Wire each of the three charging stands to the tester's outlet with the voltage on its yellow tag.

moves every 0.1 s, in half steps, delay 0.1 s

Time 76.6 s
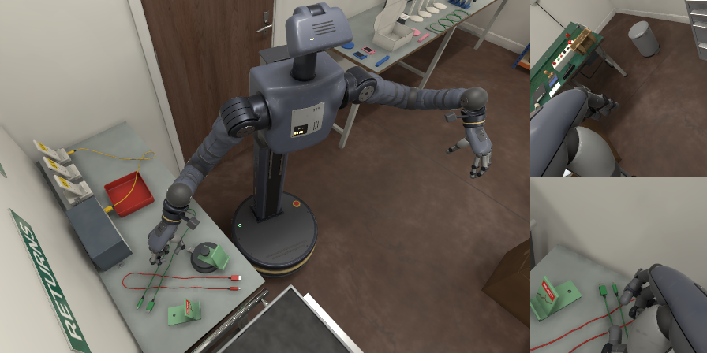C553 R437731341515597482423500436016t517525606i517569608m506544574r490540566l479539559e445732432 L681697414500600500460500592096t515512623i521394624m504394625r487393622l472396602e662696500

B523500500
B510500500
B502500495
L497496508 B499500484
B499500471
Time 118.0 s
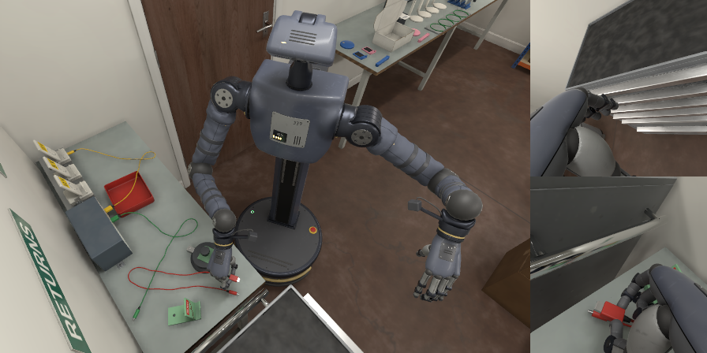C553 R472754340521597487447500415006t518532607i518560609m507545562r490543555l478542550e446735438 L609696323500600500532500595096t515512623i521394624m504394625r487393622l472396602e653696399

R404464498502568501500t501517490i504481487e505494482
R406474514500568500500t502519489i501479486e506498490
R410486533500566500500t504522487i505476483
R412496553502566501500t503523486i506476482
R413502563501568503500
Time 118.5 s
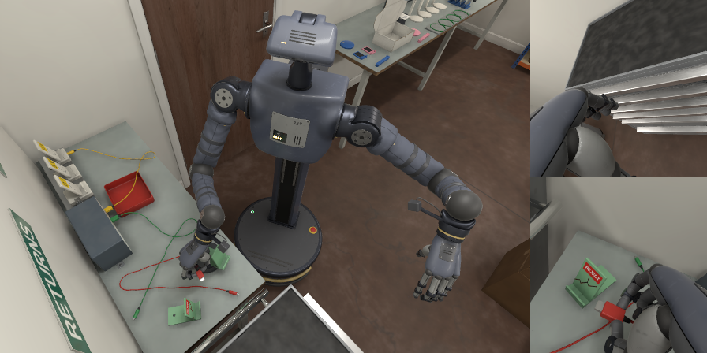C553 R446748345510597477408501462006t517532607i518560609m507546562r489543556l478542551e447735438 L609696323500600500532500595096t515512623i521394624m504394625r487393622l472396602e653696399

R413506566501568503500t502522486i505477483
R415506567502568501500e499506516
R414508568502566501500e496502514
R414512568502566501500t503521487i505478484e497502512
R419520572502562501500e515510514
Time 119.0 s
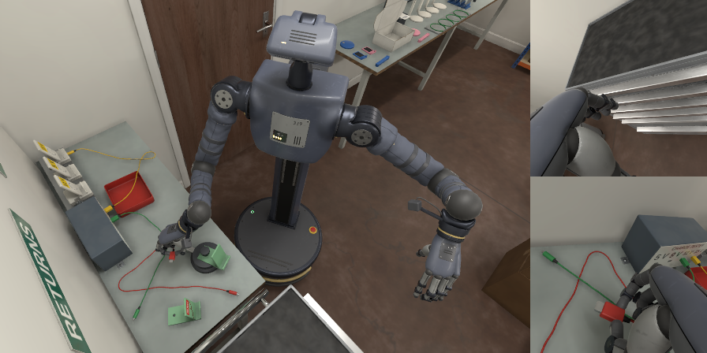C553 R425749361496597476401500517006t517532607i519560609m507546562r489543556l478542551e447737442 L609696323500600500532500595096t515512623i521394624m504394625r487393622l472396602e653696399

R424530575502558501500e525514516
R429536574502552501500t502521487i505478484
R434538570502548501500e515508517
R439536563502542501500t502519488i505480485e513506513
R447534554502536501500t502520488i505479485e506504509
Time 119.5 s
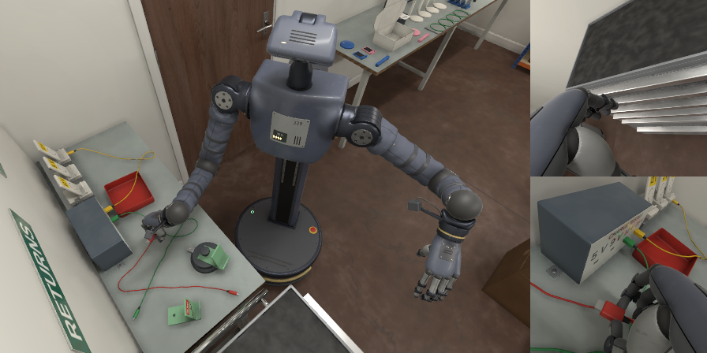C553 R405757381485597481422500562006t518532607i518560609m507546562r489543556l478542551e452740447 L609696323500600500532500595096t515512623i521394624m504394625r487393622l472396602e653696399

R455532540502528501500t502519489e508504503
R462532530500522500500t501515491i504483489m500500499r500500499l500500499e508502498
R471528519500514500500t500510494i503487492
R477522509502508501500t500509495i502488493
R488514504m500500501l501500500
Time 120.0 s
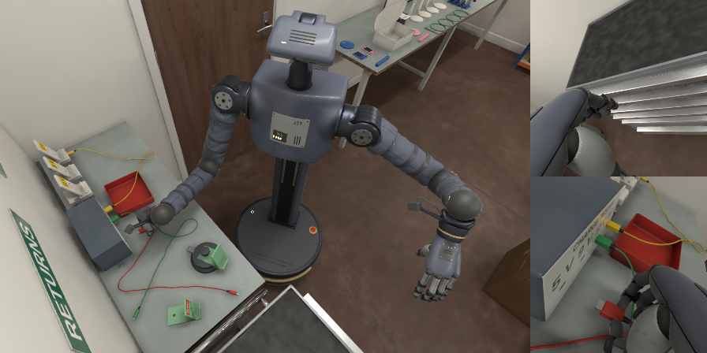C553 R394766390482597485436500577006t518532607i519560609m507546562r490543555l477542550e453740447 L609696323500600500532500595096t515512623i521394624m504394625r487393622l472396602e653696399

R494504501500502500500
Rt501510494i503487492r500500501l501500501
hold
R499500497
R489500491500496500500
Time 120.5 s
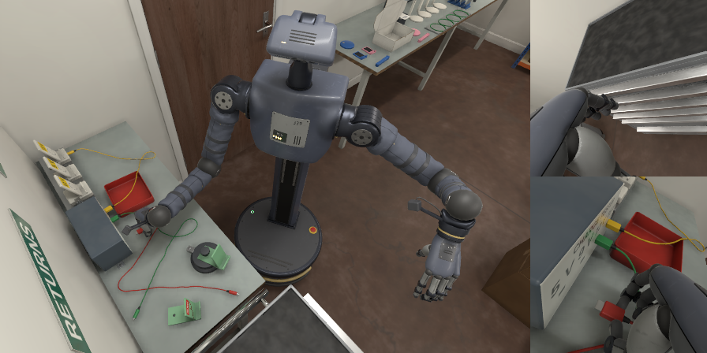C553 R393767390481597486438500578006t518532607i520560609m507546563r490543556l478542551e453740447 L609696323500600500532500595096t515512623i521394624m504394625r487393622l472396602e653696399

R479498482500494500500
R472498477503494499500
R471500475503494499500
R476500478501494498500
R484498488
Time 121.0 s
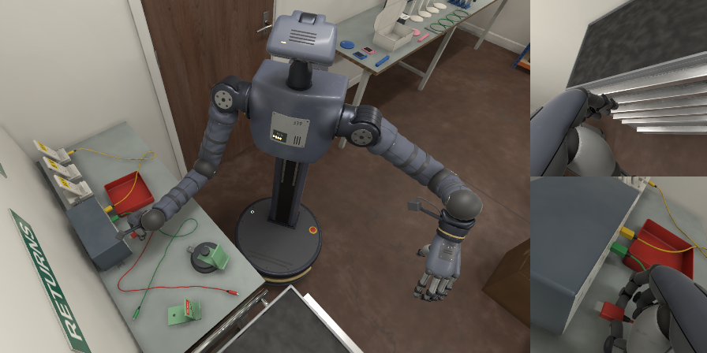C553 R386767384483598486433499575006t518532607i520560609m507546563r490543556l478542551e448737442 L609696323500600500532500595096t515512623i521394624m504394625r487393622l472396602e653696399

R492498495
hold
hold
R500500500500504500500
R500500500502508501500
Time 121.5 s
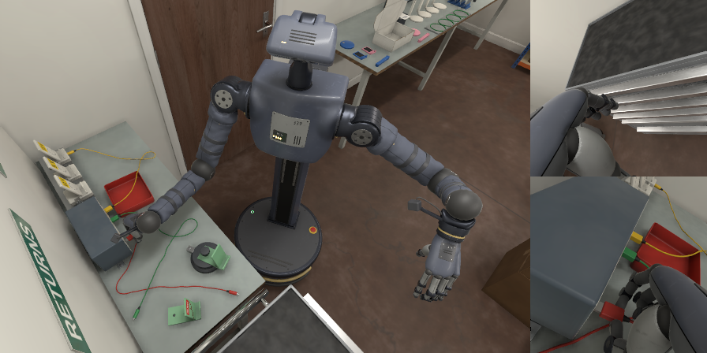C553 R385767383483598486434499575006t518532607i520560609m507546563r490543556l478542551e448736441 L609696323500600500532500595096t515512623i521394624m504394625r487393622l472396602e653696399

R500500500502512501500
R501502498502512501500
R500502500
R497500498
R495500497
